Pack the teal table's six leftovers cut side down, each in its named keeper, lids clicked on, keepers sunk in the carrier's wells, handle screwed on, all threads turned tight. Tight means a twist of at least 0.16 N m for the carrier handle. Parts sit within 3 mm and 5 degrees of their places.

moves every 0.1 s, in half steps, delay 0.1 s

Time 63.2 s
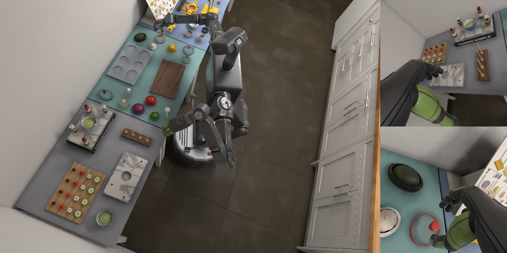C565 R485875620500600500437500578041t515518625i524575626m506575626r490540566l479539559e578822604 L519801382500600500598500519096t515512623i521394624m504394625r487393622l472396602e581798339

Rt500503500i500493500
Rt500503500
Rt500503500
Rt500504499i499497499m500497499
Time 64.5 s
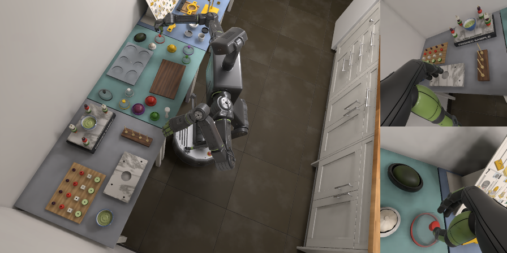C565 R485875620500600500437500578027t515525624i524568625m506568625r490540566l479539559e578822604 L519801382500600500598500519096t515512623i521394624m504394625r487393622l472396602e581798339

hold
hold
R510506500
R517514500
R513524500
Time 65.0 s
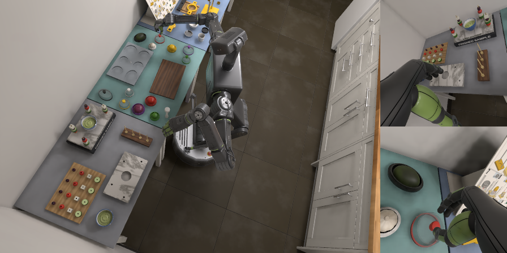C565 R486876620500600500438500578027t515525624i524568625m506568625r490540566l479539559e580820605 L519801382500600500598500519096t515512623i521394624m504394625r487393622l472396602e581798339

R504530499
R502528499
R500518497
R500508497
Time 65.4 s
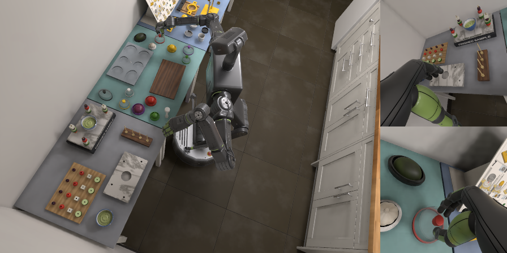C565 R487882620500600500438500578027t515526624i524568625m506568625r490540566l479539559e580823604 L519801382500600500598500519096t515512623i521394624m504394625r487393622l472396602e581798339

hold
R500498500
hold
Rt500505500i500496500m500495500
R500500500500498500500
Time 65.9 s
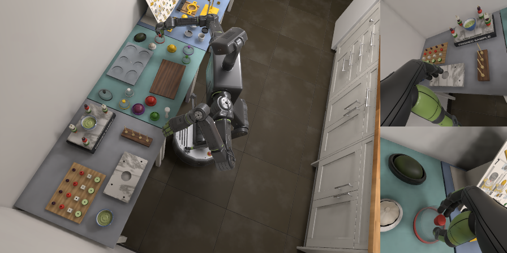C565 R487883620500600500438500578025t515526624i524567625m506567625r490540566l479539559e580824604 L519801382500600500598500519096t515512623i521394624m504394625r487393622l472396602e581798339

Rt500505500i500496500m500495500
Rt500505500i500496500m500495500
Rt500505500i500496500m500495500
Rt500499500i500495500m500499500
Rt501508497i499497499m500497498r500500499
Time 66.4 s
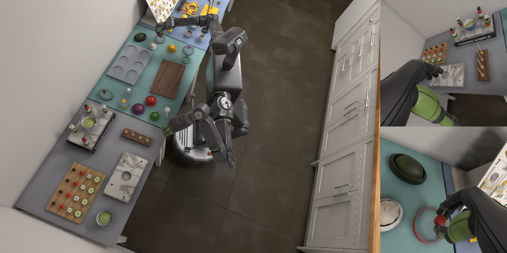C565 R487883620500600500437500578016t515530625i524562626m506561626r490540566l479539559e580824604 L519801382500600500598500519096t515512623i521394624m504394625r487393622l472396602e581798339

Rt501516495i499495498m500494497r500500497l500500498
Rt502521493i499494497m500492496l501500497
Rt501515496i499494498m500494498r500500497
R499494498i499493498m499493498r500500497l501501497
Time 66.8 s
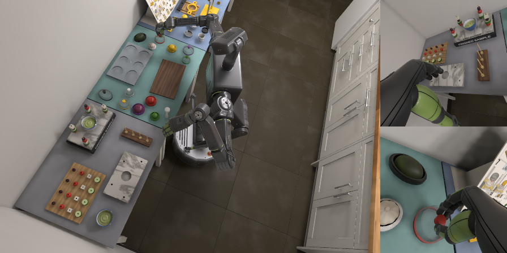C565 R487883620500600500437500578013t515533624i524562625m506561625r490540563l479539557e580824604 L519801382500600500598500519096t515512623i521394624m504394625r487393622l472396602e581798339

R500474493m499493497r500500497
R498452481500498500500t501515495r500500497l500500498
R498440454500496500500r500500497l500500498
R498442424500494500500
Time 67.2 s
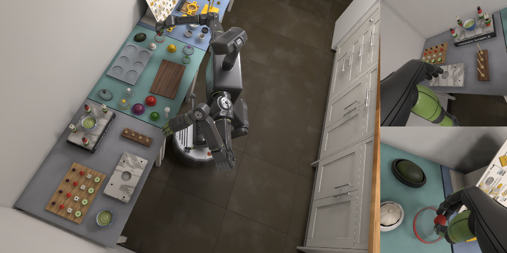C565 R487875615500600500436500577013t515533624i524562625m506561625r490540560l479539554e580820605 L519801382500600500598500519096t515512623i521394624m504394625r487393622l472396602e581798339

R496458405499494498500r500501498l500501498
R494474396499494498500t501516494i498491497m500492496l500501498
R494488392500494500500t501519494i498490497m500491496r499501498
R494494392500494500500t501520493m500490496r499501499l500501499
